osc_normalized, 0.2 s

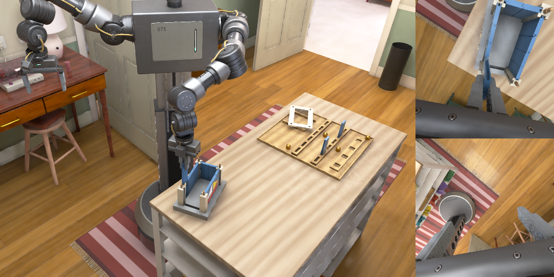R 344 -506 445, 0 0 -100, 0 -100 0, 110. L 569 -30 205, 0 0 -100, 54 84 0, 8. Base. Camera 1616 -162 1141, -78 16 -61, 18 98 3

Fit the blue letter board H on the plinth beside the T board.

[0.000, 0.000, 0.000, 0.000, 0.000, 0.000, -1.00, 0.002, -0.002, -0.033, 0.000, 0.000, 0.000, 1.00, 0.000, 0.000, 0.000]
